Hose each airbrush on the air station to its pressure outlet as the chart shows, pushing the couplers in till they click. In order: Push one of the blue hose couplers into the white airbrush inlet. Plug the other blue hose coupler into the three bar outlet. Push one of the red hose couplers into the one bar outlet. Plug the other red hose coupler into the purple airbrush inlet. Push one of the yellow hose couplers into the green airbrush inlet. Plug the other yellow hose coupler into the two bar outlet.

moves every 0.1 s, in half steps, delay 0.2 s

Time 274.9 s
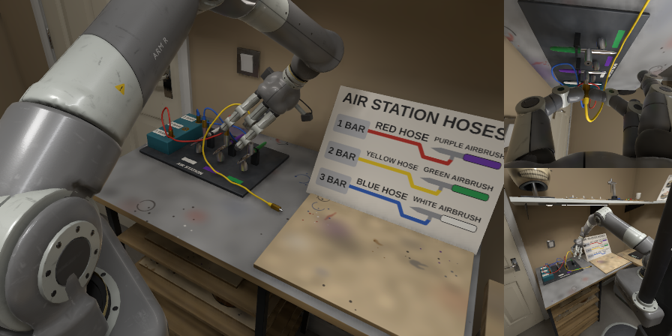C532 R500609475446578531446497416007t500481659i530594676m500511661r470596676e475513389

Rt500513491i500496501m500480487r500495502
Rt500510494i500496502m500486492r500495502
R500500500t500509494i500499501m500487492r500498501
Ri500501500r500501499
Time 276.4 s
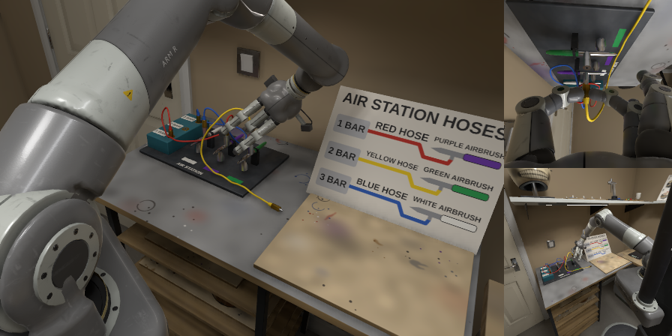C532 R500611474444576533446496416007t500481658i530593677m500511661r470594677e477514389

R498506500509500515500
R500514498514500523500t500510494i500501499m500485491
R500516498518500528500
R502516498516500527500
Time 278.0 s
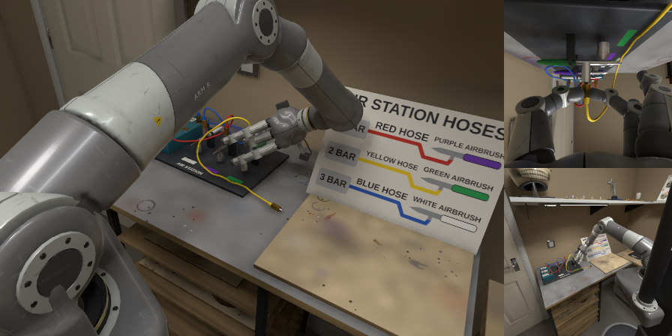C532 R499620474427553542447495415007t500481658i530594677m500511661r470594677e491527388

Rt500513492m500481487
Rt500515490m500477484
R500504498t500517489m500475482
R500510498t500518488m500472480
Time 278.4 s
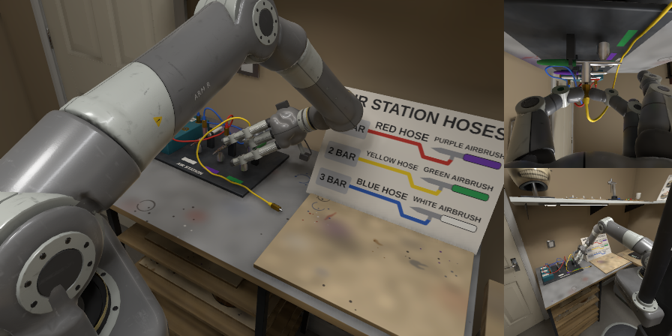C532 R500620474427553542447495415007t500481658i530595677m500511661r470594677e491527388

R500512498
R500514500
hold
hold
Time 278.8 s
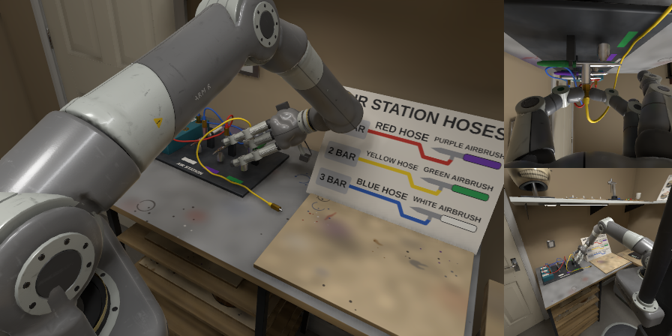C532 R500620474427553543447495415007t500482658i530595677m500512661r470594677e492528388

R498514498
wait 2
R500518498
R500520498
R500524498
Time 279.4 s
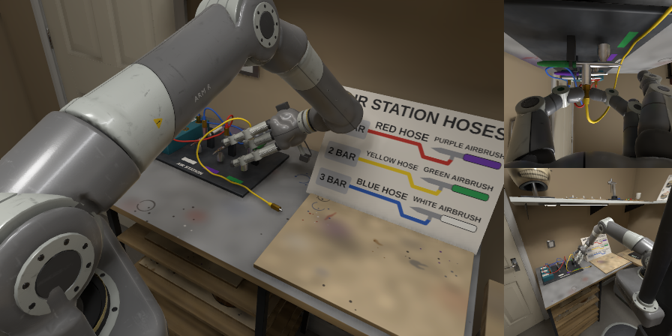C532 R500620474427553543447496415007t500482658i530595677m500512661r470594677e492528388

R498524500
R498526498
R498526498
hold
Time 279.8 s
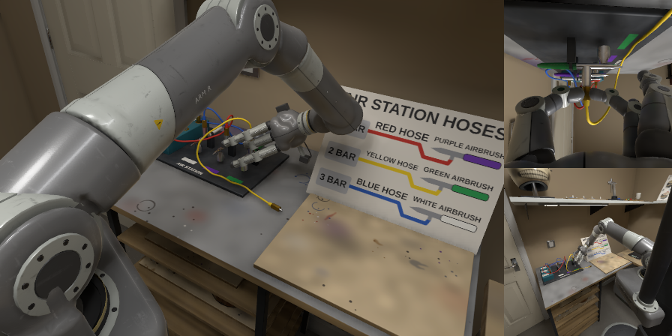C532 R500622474427553543447496415007t500482658i530595677m500512661r470594677e492529388

hold
R498526498498500500500
R498530498
R498534498
R498534498
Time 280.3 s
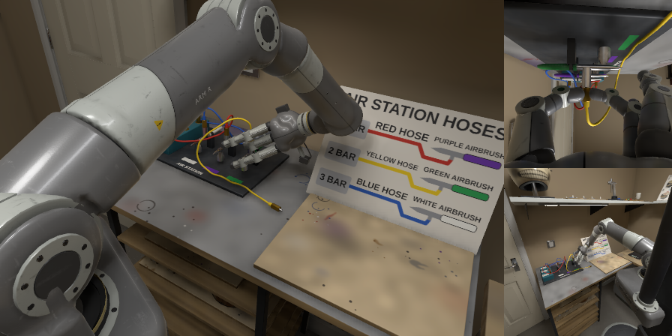C532 R500622474427553544447496415007t500482658i530595677m500512661r470594677e492530388

hold
hold
R498538498
R498542498
hold
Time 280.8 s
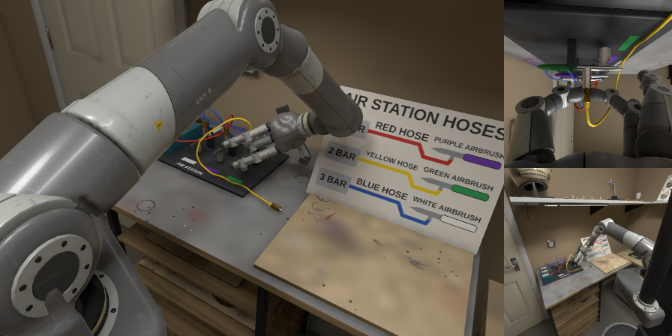C532 R500622474427552544447496415007t500482657i530595677m500512661r470594677e492530388

hold
R498532498
R498520498
R498510498
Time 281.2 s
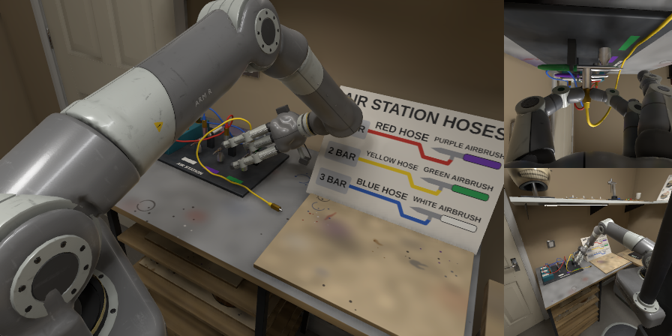C532 R500622474427552544447496415007t500482657i530595677m500512661r470594677e492530388

R498500498
R498500498
R498500498m500471478
hold
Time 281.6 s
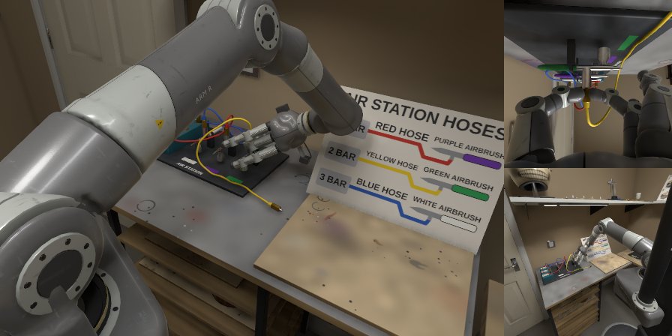C532 R500622474427553543447495415007t500482658i530595677m500512661r470594677e492529388

hold
hold
hold
Rt500517490m500473480
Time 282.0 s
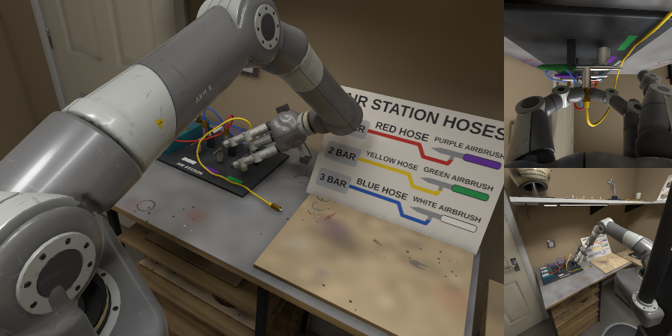C532 R500622474427553543447495415007t500482658i530595677m500512661r470594677e492529388

Rt500508495m500486491
Rt500499500m500499500
Rt500498500m500502500
Rt500497500m500503500
Rt500496500m500505500
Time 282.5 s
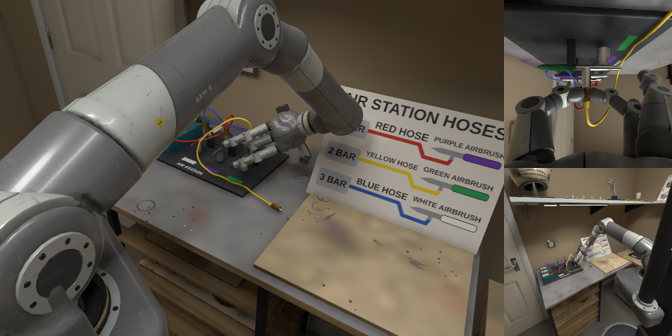C532 R500622474427553543447495415007t500481658i530595677m500511661r470594677e492529388

Rt500493500i500510495m500510500r500510495
Rt500497500i500517491m500508499r500517491
Ri500521487r500523486
R500500500i500517487
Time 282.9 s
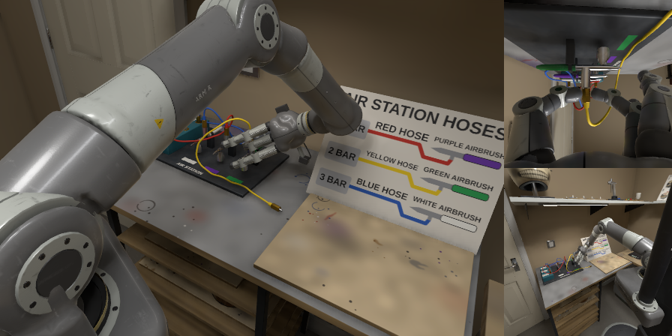C532 R499622474427553543447495415020t500476658i530600674m500519661r470600674e492529388

Ri500512490r500511491
R498498500i500508493r500506494
R498494502i500505496r500505496
R496492504r500508493
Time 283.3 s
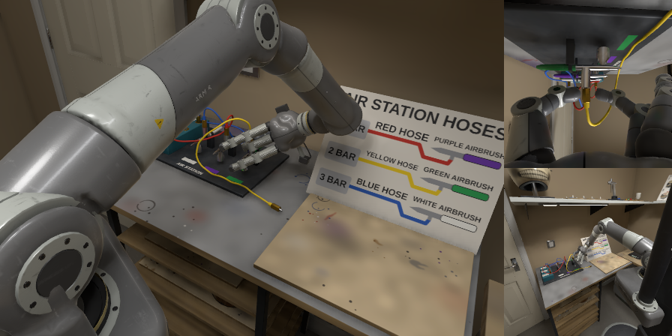C532 R499622474427553543447495415023t500476658i530621660m500522661r470619662e492528388

R496492504r500505496
R496494502r500504496
Rr500501499
hold
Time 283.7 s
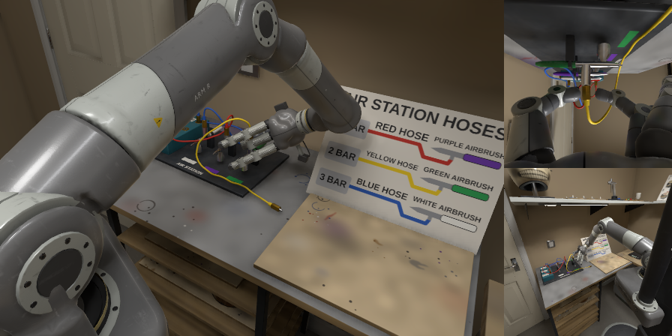C532 R499620475427553543447495415023t500476658i530624657m500522661r470624658e491527388

hold
Rt500505500m500494500
hold
Rm500494500
Rt500501500m500494500
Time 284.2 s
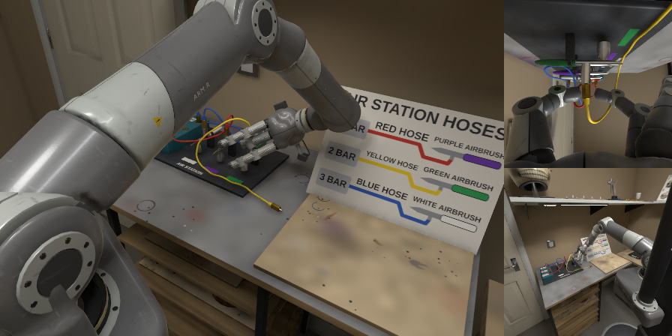C532 R498620475427553543447495415016t500479658i530624657m500518661r470625657e491527388

Rt500498500m500494500
Rm500494500
Rt500504498i500499501m500494496r500499501
Rt500510495i500493506m500488492r500495504
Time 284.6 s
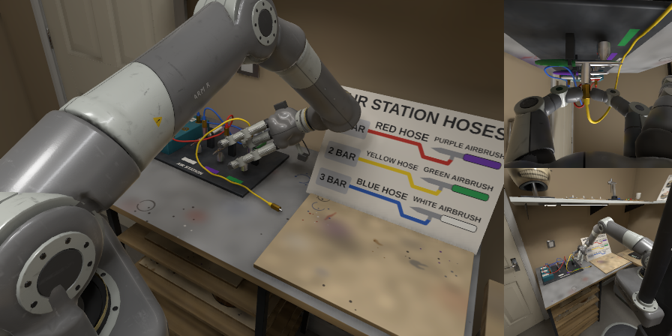C532 R498620475427553543447495415011t500478658i530624657m500512661r470625657e491527388

Rt500515492m500482487r500493506
Ri500492506r500493506
Rt500515492i500492506m500480487r500492506
Ri500492506r500492506
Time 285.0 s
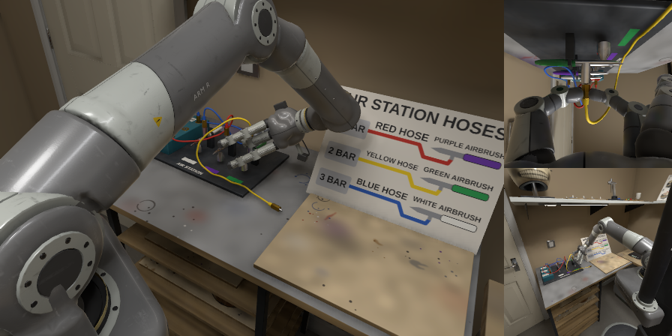C532 R498620475427553543447495415008t500480658i530617663m500511660r470619662e491527388

Ri500492505r500492506
Ri500492505m500479487r500492505
Ri500492505r500493504
Ri500492505
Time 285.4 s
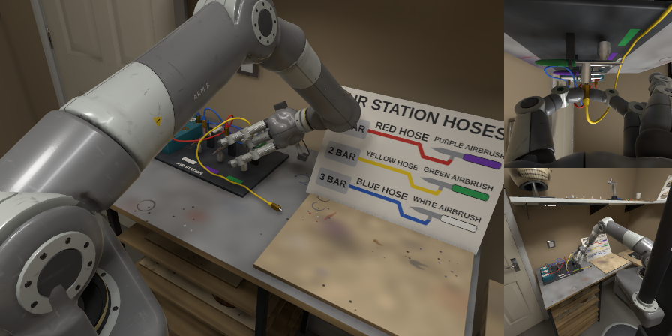C532 R498620475427553543447495415007t500481658i530607670m500511660r470609669e491527388

R500504500i500493504r500494503
R500508500i500496502r500494503
R500512500t500515491m500478485r500494503
R500516500t500517490i500498500m500475483r500495502
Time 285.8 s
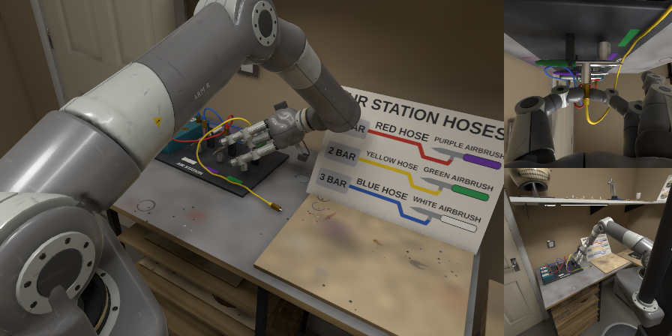C532 R498620475427553543447495415007t500481658i530599675m500511660r470601673e491528388

Rt500518489m500473481r500496502
R500516498i500497501r500497501
Rr500498501
hold
hold
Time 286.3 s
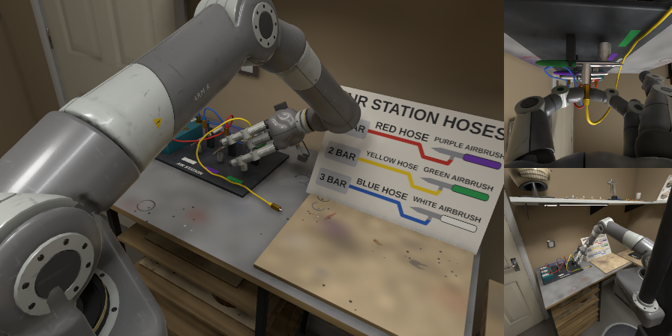C532 R498621475427553543447496415007t500481658i530595676m500512660r470595676e491528388

R500520500
R500526500
R500530498
R500532498
hold
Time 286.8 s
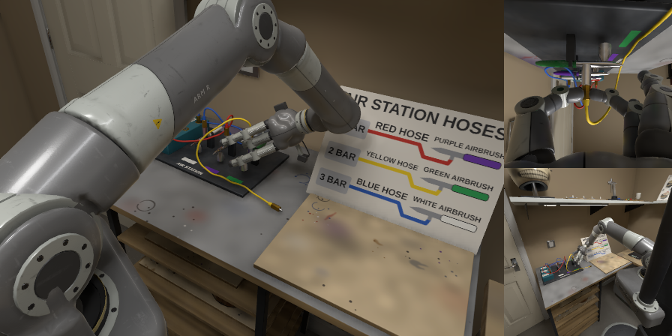C532 R499621475427553543447496415007t500481657i530595676m500512660r470595676e492529388

R498526500
hold
hold
R498518500
R498510500
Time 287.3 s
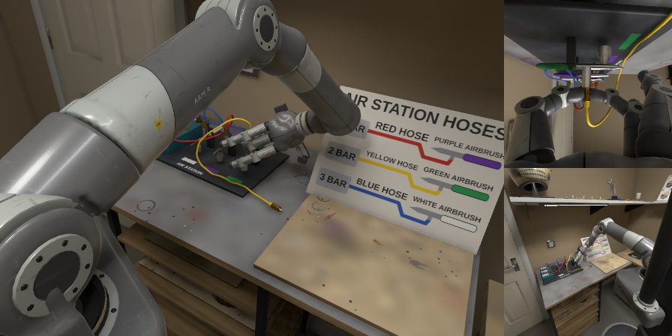C532 R499622475427553543447496415007t500481657i530595676m500512660r470595676e492529388

R498502500
R498496500
R498494500
hold
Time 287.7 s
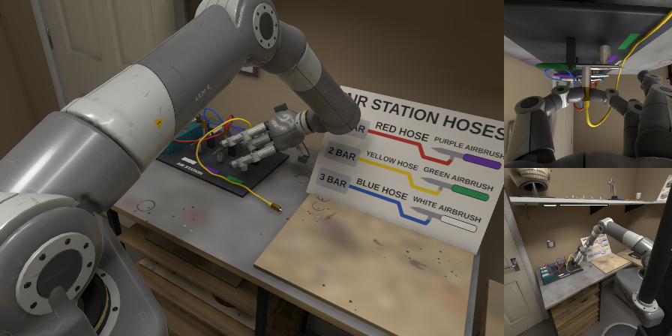C532 R499622475427553543447496415007t500481658i530595676m500512660r470595676e491528388

hold
Rt500509495m500485491
Rt500500499m500499500
Rt500498500m500501500
Rt500497500m500503500
Rt500496500m500504500
Rt500493500i500508496m500510500r500509496
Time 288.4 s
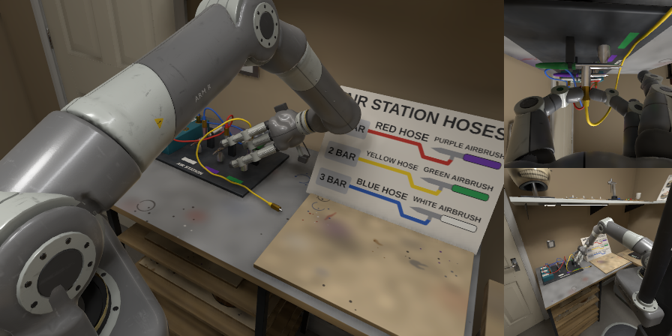C532 R499621475427553543447495415010t500479658i530595676m500513661r470595676e491528388

Rt500492500i500519490m500511500r500517491
Rt500496500i500520488m500508500r500517490
Rt500499500i500516489r500515490
Rt500502500i500511491m500500499r500513490
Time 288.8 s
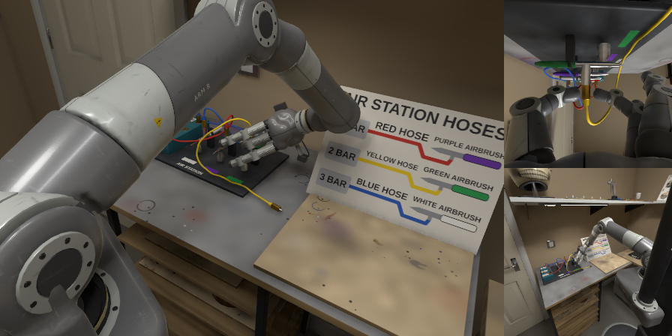C532 R498621475427553543447495415027t500473658i530608670m500523661r470607671e491528388

R502498498498500496500i500509493r500510492
R506494497497500492500r500507494
R513486493493498485500
R519480488490498477500
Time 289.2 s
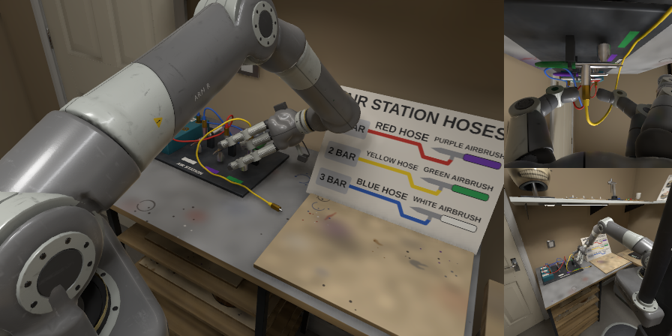C532 R499621475428555542447496415027t500474657i530623658m500524660r470622660e490526388

R523472484488498471500
R526470480487496467500i500500499
R526482472489496463500
R525502460493498463500i500502498
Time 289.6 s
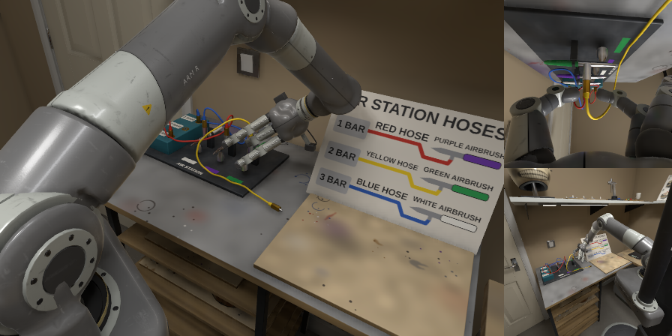C532 R504616471439570537448499415027t500474658i530624657m500524660r470624657e483516387

R524518452497498464500
R522524452499496464500
R515522459495496463500
R507512468489494465500
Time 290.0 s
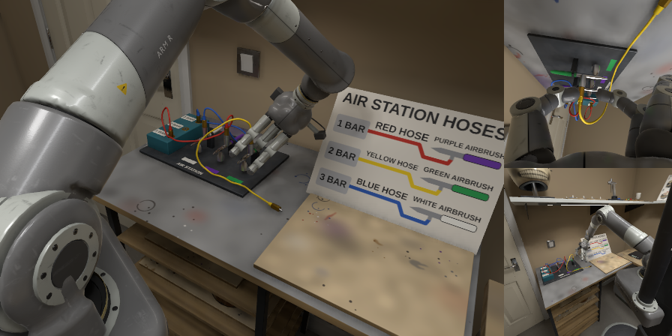C532 R510618462460585533450510414027t500474658i530622659m500524660r470624657e473505385

R502502478483494464500
R501498484481494464500
R501498486481494466500
R501498486481494466500
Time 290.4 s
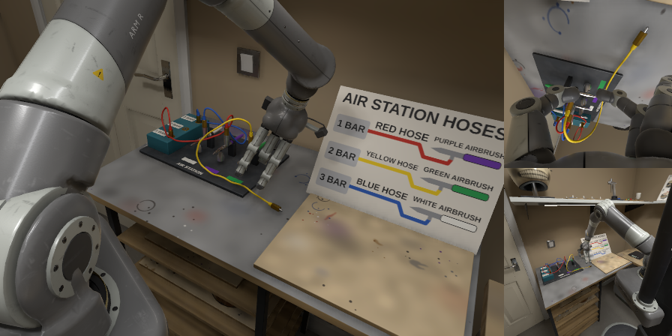C532 R512620456482595524458515411027t500474658i530623658m500524660r470624657e459501385

R501498488481492464500
R499498488481492464500
R499500486481494464500
R499500486481494466500
